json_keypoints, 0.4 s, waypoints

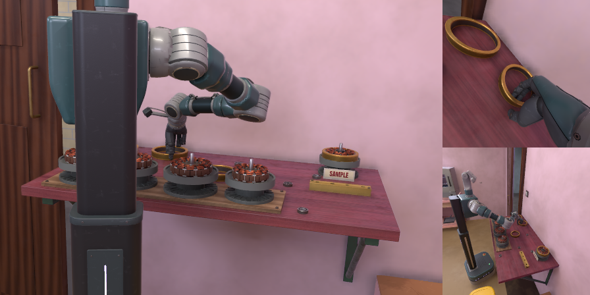R 638 -159 24, -1 1 -100, 100 1 -1, 25, tips 15 28 124, 24 67 126, 6 67 125, -10 40 66, -21 39 59. Base. Camera -1071 -97 478, 96 -14 -24, -13 -99 4
{"arm": {"points": [638.6, -160.1, 143.7, 615.5, -159.4, 23.8, 660.3, -159.1, 23.6], "thumb": [15.0, 27.5, 124.2], "index": [23.6, 67.3, 125.6], "middle": [6.0, 67.4, 125.4], "ring": [-9.8, 40.1, 66.0], "little": [-21.0, 39.1, 59.4]}, "base": [0.0, 0.0, 0.000]}

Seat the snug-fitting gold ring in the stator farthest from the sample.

{"arm": {"points": [615.7, -160.5, 143.7, 592.9, -159.8, 23.9, 636.8, -159.5, 23.6], "thumb": [15.2, 27.3, 124.3], "index": [23.6, 66.1, 125.2], "middle": [5.9, 66.4, 125.1], "ring": [-9.9, 40.2, 66.6], "little": [-21.4, 39.2, 59.9]}, "base": [-0.1, 0.0, 0.000]}
